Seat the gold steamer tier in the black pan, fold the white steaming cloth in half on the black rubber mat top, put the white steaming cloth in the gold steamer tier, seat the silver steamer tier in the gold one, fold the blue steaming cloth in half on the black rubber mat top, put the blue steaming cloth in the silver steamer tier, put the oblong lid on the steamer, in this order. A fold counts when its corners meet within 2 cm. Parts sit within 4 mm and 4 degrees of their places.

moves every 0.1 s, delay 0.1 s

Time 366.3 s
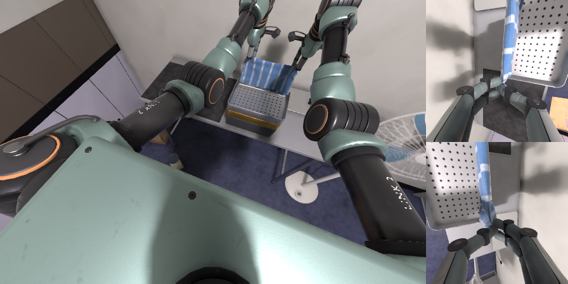C563 R587595387513593533534464587000t500492644i512501646m488502646e566566292 L541595405513594533466535413000t500508644i512500645m488498645e492567322

R494499484502500503500 L493499484499500496500
R493499478502500505500 L492499479499500495500
R491499474503500506500 L490499475499500494500
R491500472503501506500 L489499472499500493500
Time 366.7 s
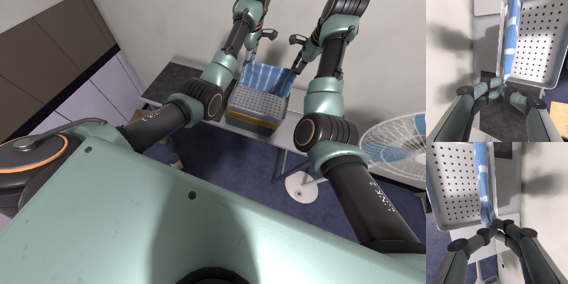C563 R584595380507593537536463586000t500492644i512501646m488502646e564579288 L538595398520593532469537412000t500508644i512500645m488498645e491579317

R490500470503501506500 L489500471498500493500
R490500472503500506500 L489500473498500494500
R491500475503500505500 L490500475498500494500
R493500478503500505500 L492500478498500494500
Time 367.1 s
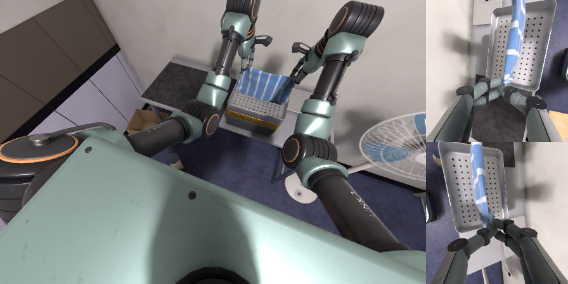C563 R580595368499591542540462583000t500492644i512501646m488502646e561591282 L534595386530591530473538412000t500508644i512500645m488498645e489591311

R494500483502500504500 L493499483499500496500
R496500487501500503500 L495499488499500498500
R497499492 L497500493499500498500
L498500496
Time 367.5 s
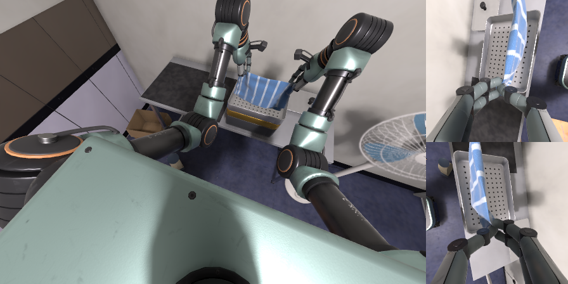C563 R577595362494589545542462582000t500492644i512501646m488502646e560595279 L532595380535589529475539411000t500508644i512500645m488498645e488596308

L499499498
R499499499
hold
hold
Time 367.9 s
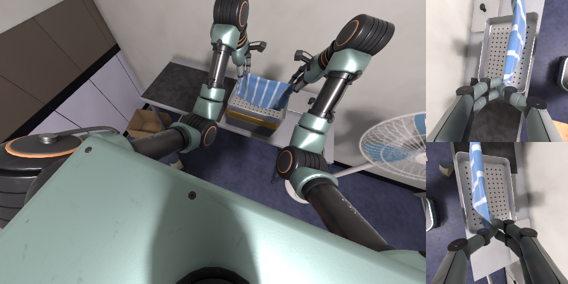C563 R577595361494589544542462582000t500492644i512501646m488502646e560595279 L531595379535589529475538411000t500508644i512500645m488498645e488596308

hold
hold
hold
hold
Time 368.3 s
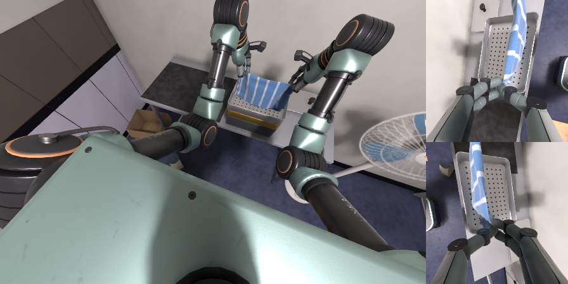C563 R577595361494589544542462582000t500492644i512501646m488502646e560595279 L531595379535589529475538411000t500508644i512500645m488498645e488596308

L500498499
hold
L500499499
hold
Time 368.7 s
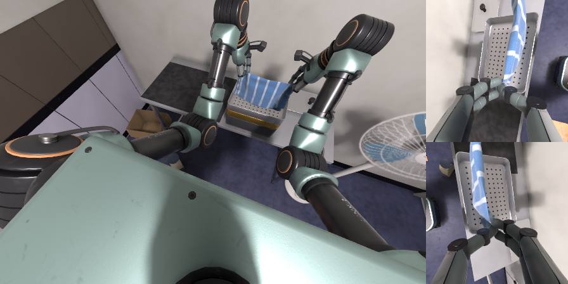C563 R577595361494589544542462582000t500492644i512501646m488502646e560595279 L532595380535589529475538411000t500508644i512500645m488498645e488595308

hold
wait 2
R500495498e502496500 L499495499e499495502
R500487498e502488500 L499487499e499488502
R499479499e502481501 L499480499e500481502
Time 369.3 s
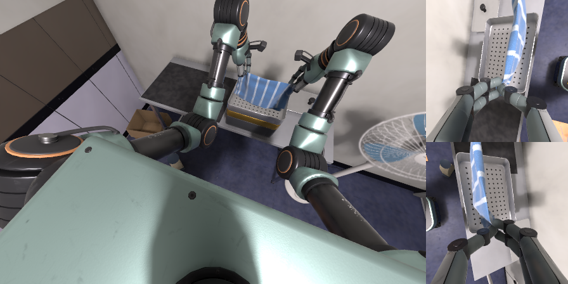C563 R577595361494589544542462582000t500492644i512501646m488502646e560595279 L532595380535589528475538411000t500508644i512500645m488498645e488595308

R499476499e502478502 L499476498e500478502
R499476498e502478502 L499475498e500477503
R500479499e502480500 L500478499e500479502
R500485499e501483498 L500485499e499482499
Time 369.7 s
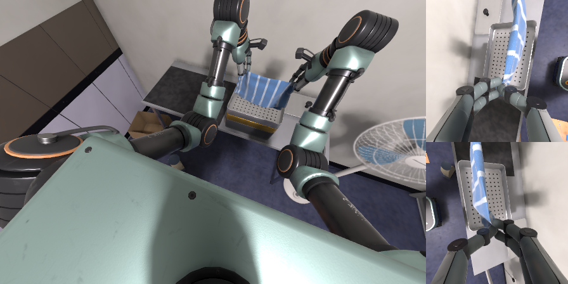C563 R577593361494589544542462582000t500492644i512501646m488502646e560594280 L532593380535589529475538411000t500508644i512500645m488498645e488595309

hold
hold
hold
hold
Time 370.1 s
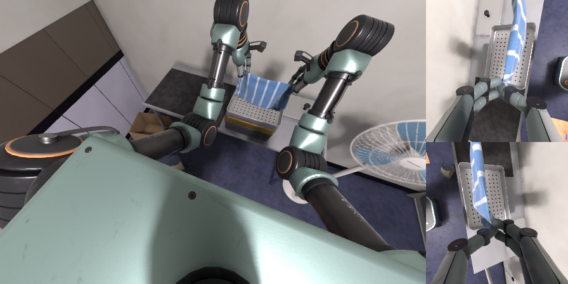C563 R577595361494589544542462582000t500492644i512501646m488502646e560595279 L532595380535589529475538411000t500508644i512500645m488498645e488595308

hold
hold
R499499499 L500499499
R499502499498500500500 L500502499499501502500
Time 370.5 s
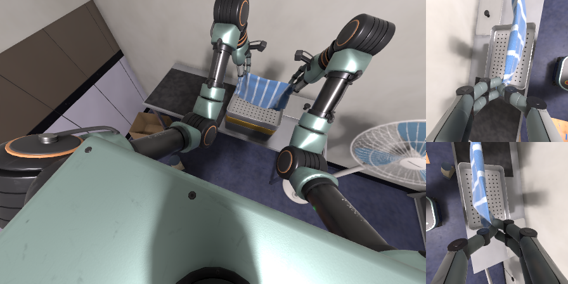C563 R577595361494589544542462582000t500492644i512501646m488502646e560595279 L532595380535589529475538411000t500508644i512500645m488498645e488595308

R500506500496500500500 L500507500497501504500
R500512502493499499500 L501513501495501506500
R500517502490498498500 L501518501494501508500
R500519502488498498500 L501520501493502510500
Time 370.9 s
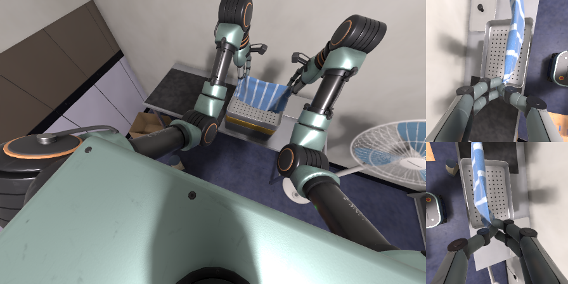C563 R577601362495594534541471587000t500492644i512501646m488502646e560593281 L532601380527594521471529409000t500508644i512500645m488498645e489593310

R500519502488498498500 L501519501493502510500
R500520501488499497500 L501520501493502510500
R500520500489499497500 L501521500493501510500
R499521500489499497500 L500521499494501510500
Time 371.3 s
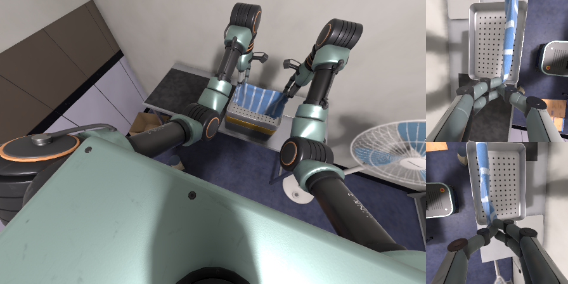C563 R577610363498599516538486591000t500492644i512501646m488502646e561588284 L532611381513599510465514407000t500508644i512500645m488498645e490588312

R499521501490500497500 L501520500495501509500
R501523504493500497500 L502523503497500507500
R503525507 L503525507
R506526513502500498500 L505526514503500500500
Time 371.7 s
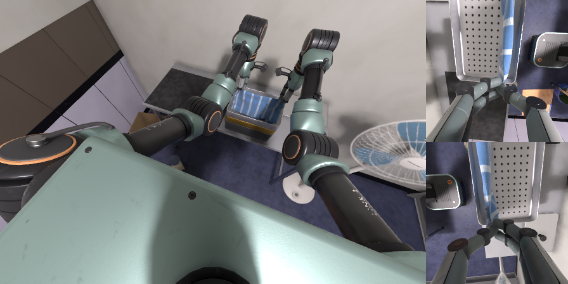C563 R578621365501600505537495593000t500492644i512501646m488502646e562584286 L533621383503600504463505407000t500508644i512500645m488498645e491584314

R507528518507500497500 L507528519507500498500
R508530521510500496500 L508530522510500496500
R509532523513500495500 L509532523513500495500
R510532523515500494500 L509532523515500494500
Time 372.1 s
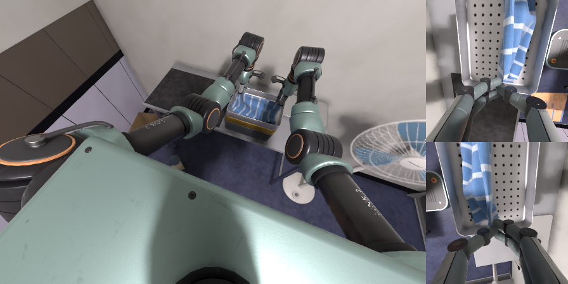C563 R582635375507598518536481591000t500492644i512501646m488502646e563584286 L537635393507598518464519409000t500508644i512500645m488498645e490584315

R509532522516500494500 L509532522516500493500
R507528519516500494500 L508528519516500493500
R506523515514500494500 L506524515514500494500
R504515510511500496500 L504516510510500496500
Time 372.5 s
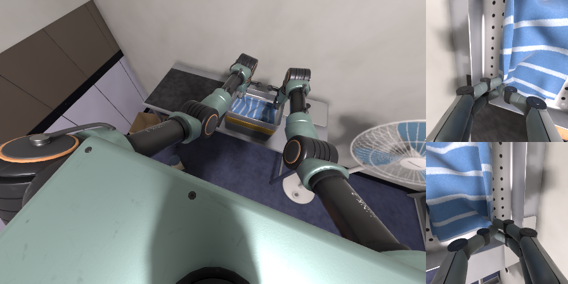C563 R586648384515591538534459585000t500492644i512501646m488502646e563589283 L541648402515591538466541415000t500508644i512500645m488498645e488589313

R502508505507500498500 L502508505507500498500
R501503501
L500499498501500499500
R499498498501500500500
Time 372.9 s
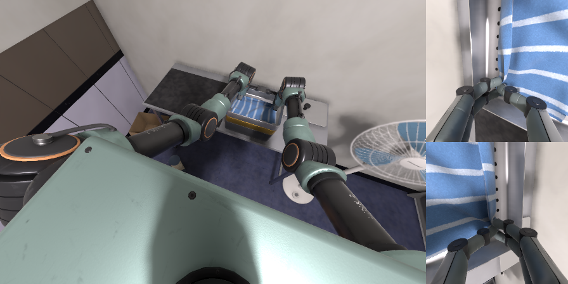C563 R587650386517588543533453582000t500492644i512501646m488502646e563590282 L542650404517588543467547418000t500508644i512500645m488498645e488591312

R499498498
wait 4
R500498498
hold
hold
hold
R499493497499500500500 L499493498
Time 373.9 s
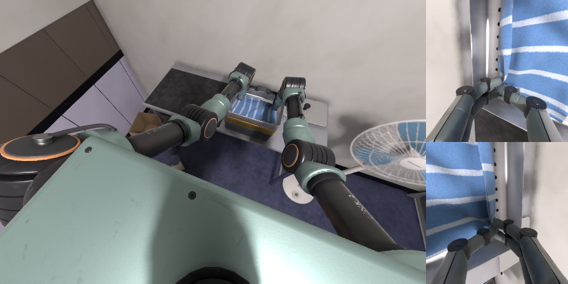C563 R587650387517588544533453582000t500492644i512501646m488502646e562591282 L542650404517588543467547418000t500508644i512500645m488498645e488591312

R499486496498500500500 L498486498499500501500
R499476496497500501500 L498477496497500501500
R498469496495499501500 L498468496495500502500
R498465496495499501500 L498464496495500502500
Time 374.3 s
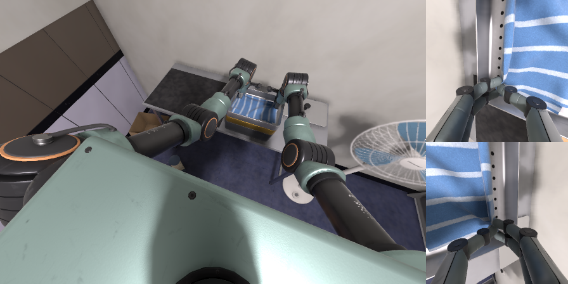C563 R587643385516590540533457584000t500492644i512501646m488502646e562589283 L541643403516590541467544416000t500508644i512500645m488498645e489589313

R499464497496500502500 L498464498496500502500
R500464499497500502500 L499465499497500501500
R501465500497500501500 L500464500498500501500
R501465501 L501465501
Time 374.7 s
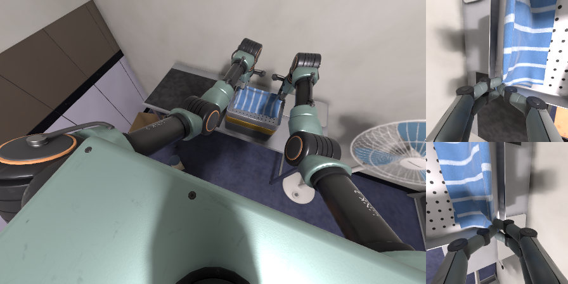C563 R586628385514593535534462586000t500492644i512501646m488502646e564582287 L541628403514592536466538414000t500508644i512500645m488498645e490583316

R501465503 L501466503
R502463505501500499500 L501464505
R503465506502500499500 L502464507502500499500
R504470510505500498500 L504469510505500497500
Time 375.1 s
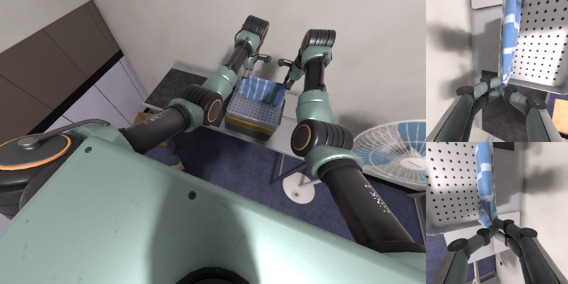C563 R587613388514593535533462586000t500492644i512501646m488502646e565574290 L542613406514592535466538414000t500508644i512500645m488498645e491574319

R506477514509500497500 L505477513509500496500
R507484518513500495500 L507484518512500495500
R509489520515500494500 L508491521515500495500
R508493521515500494500 L508493521516500494500
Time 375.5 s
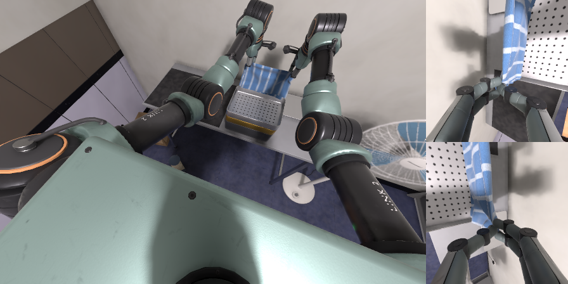C563 R590604396519585548531448580000t500492644i512501646m488502646e565573290 L545604414519585548469552421000t500508644i512500645m488498645e491573320

R508495519514500494500 L508495519514500494500
R505497513511500496500 L505495514511500496500
R503497508508500497500 L503497508508500497500
R502497503 L501498502
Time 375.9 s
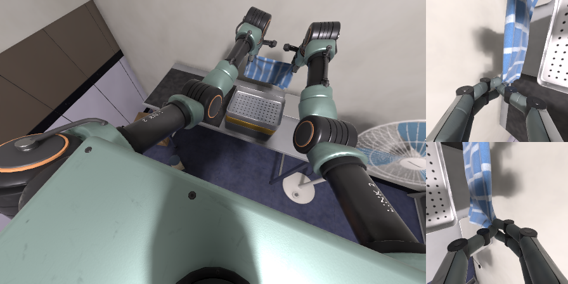C563 R594602404525574563527432569000t500492644i512501646m488502646e565575290 L548602422525573563473568432000t500508644i512500645m488498645e491576319

hold
R499498498501500500500
hold
R499499498
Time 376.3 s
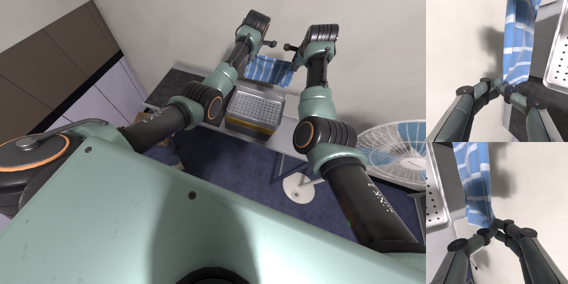C563 R594602405526572565526431567000t500492644i512501646m488502646e565575290 L549602423525572565474570433000t500508644i512500645m488498645e491576319

hold
hold
hold
hold
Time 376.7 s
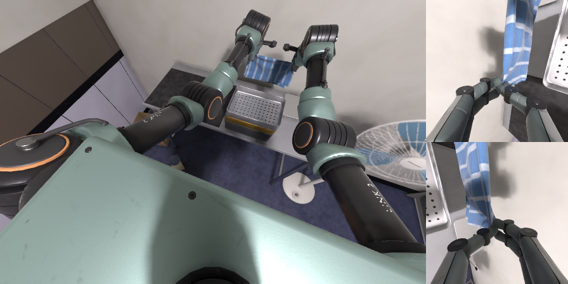C563 R594602405526572565526430567000t500492644i512501646m488502646e565575290 L549602423525572565474570433000t500508644i512500645m488498645e491576319

hold
hold
hold
B501503500
B502512500
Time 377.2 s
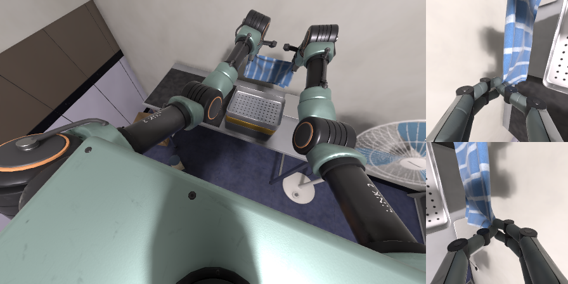C563 R594602405525572565526430567000t500492644i512501646m488502646e564575290 L548602423525572565473570433000t500508644i512500645m488498645e491576319

B504523500
R495499500 B507533500
L492500502 B509543500
B510550500
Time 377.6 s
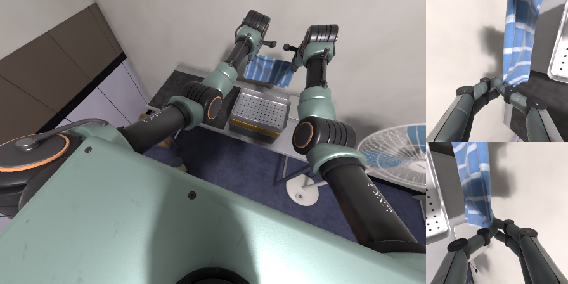C563 R593602405525572565526430567000t500492644i512501646m488502646e564575291 L548602423525572565473570433000t500508644i512500645m488498645e490576320

B511556500
B512560501
B513564501
B514564500
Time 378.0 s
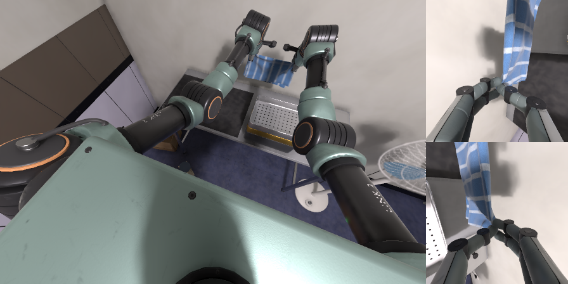C563 R594602405525572565526430567000t500492644i512501646m488502646e564575290 L548602423525572565473570433000t500508644i512500645m488498645e491576319

B513564500
B512560500
B511555500
B510549501
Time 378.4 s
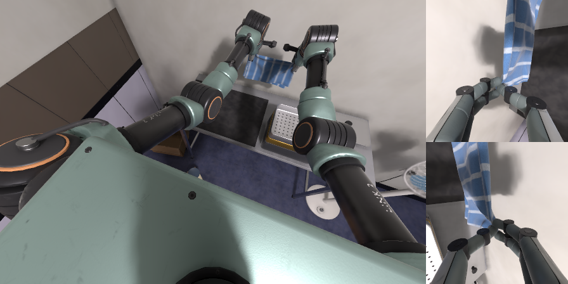C563 R594602405526572565526431567000t500492644i512501646m488502646e566575289 L549602423526572565474570433000t500508644i512500645m488498645e492576318

B509542501
B507534500
B505522500
B503512500
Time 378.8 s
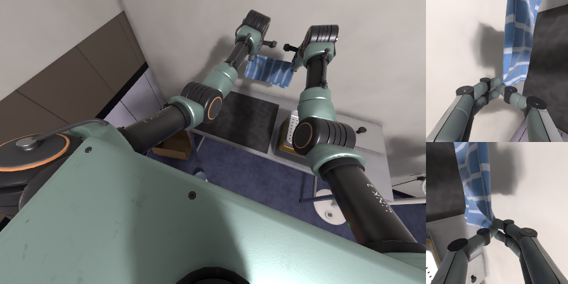C563 R595602404526572564526431567000t500492644i512501646m488502646e566576288 L549602423526572564474569433000t500508644i512500645m488498645e493576318

hold
hold
hold
hold
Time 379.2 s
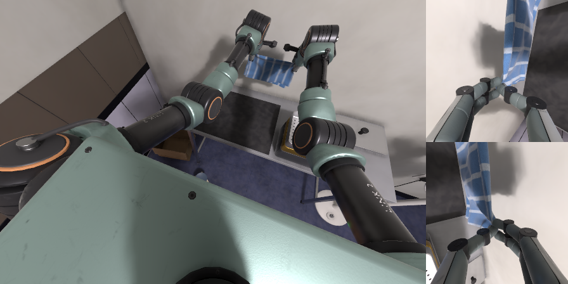C563 R594602405526572565526430567000t500492644i512501646m488502646e564576290 L549602423525572565473570433000t500508644i512500645m488498645e490576319

hold
hold
hold
hold
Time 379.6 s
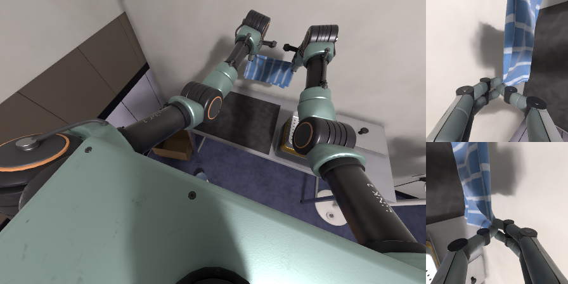C563 R594602405526572565526431567000t500492644i512501646m488502646e565575289 L549602423526572565474570433000t500508644i512500645m488498645e491576319

hold
hold
hold
R499501498 L498501499
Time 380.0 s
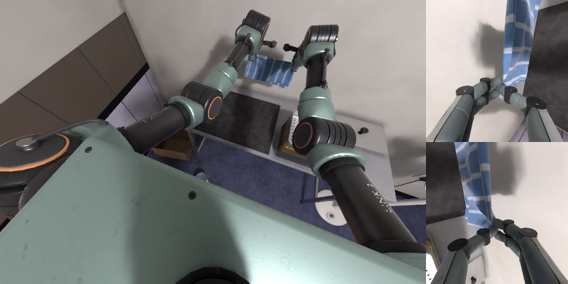C563 R594602405526572565526430567000t500492644i512501646m488502646e565575290 L548602423525572565474570433000t500508644i512500645m488498645e491576319

R499506498e502503501 L498506499e500503502
R500513498e502511502 L499513498e500511502
R500519498e502516502 L500519498e500517502
R500522498e502518501 L500522498e500518502
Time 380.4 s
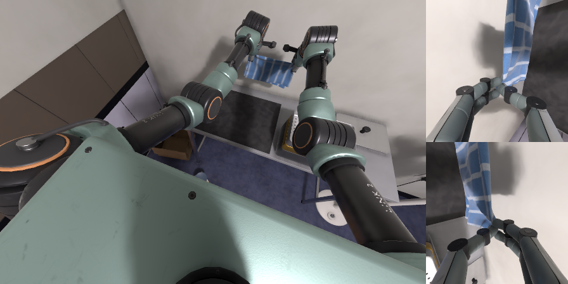C563 R594602405526572565526431567000t500492644i512501646m488502646e565575290 L549603423525572565474570433000t500508644i512500645m488498645e491576319

R499524498e501518501 L499524498e499518501
R499519498e501516501 L499519498e500516502
R499518498e502516501 L499518498e500516502
R499518498e502516501 L499519498e500517502
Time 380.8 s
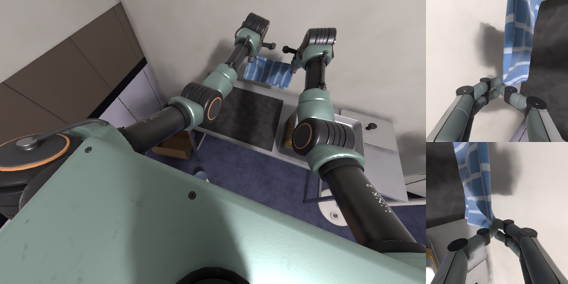C563 R594604405526572565526430567000t500492644i512501646m488502646e565576289 L549604423525572565474570433000t500508644i512500645m488498645e491576319

R500519498e502516501 L499520498e500517502
R500519498e502516501 L499518498e500516502
R500518498e502516501 L499518498e500516502
R499517498e501516501 L499517498e500516502
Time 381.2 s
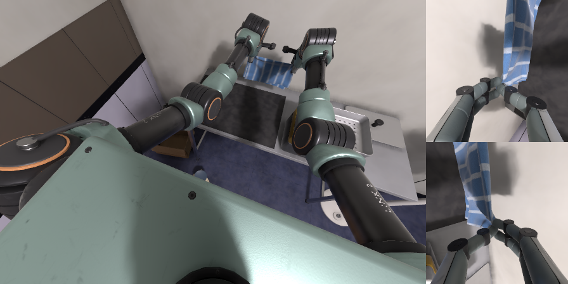C563 R594604405526572565526430567000t500492644i512501646m488502646e565576289 L548604423525572565474570433000t500508644i512500645m488498645e491577319

R499518498e501516501 L499518498e500516502
R499518498e501516501 L499517499e500515502
R499518498e502516501 L499517499e500516502
R500515498e502516502 L499515498e500516502
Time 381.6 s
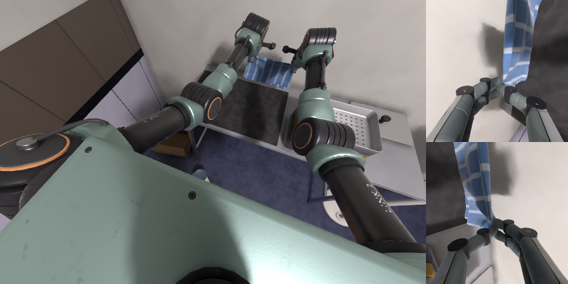C563 R594603405526572565526430567000t500492644i512501646m488502646e565576290 L549604423525572565474570433000t500508644i512500645m488498645e491576319

R500510498e502512502 L499510498e500512502
hold
hold
hold
